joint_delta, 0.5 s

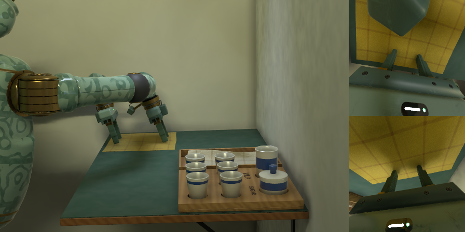R joints 101 19 -93 56 -142 104 65, 702 -221 16, 18 -28 -94, 85 53 0, 52. L joints 88 0 -71 66 96 -101 34, 606 -72 17, 14 -22 -96, -86 -52 -1, 52. Torso joints 192. Base. Camera -750 -1227 467, 82 54 -21, 54 -84 -4

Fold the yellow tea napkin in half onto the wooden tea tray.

R495497501490500493498500 L496495499489493507491500 B500500500
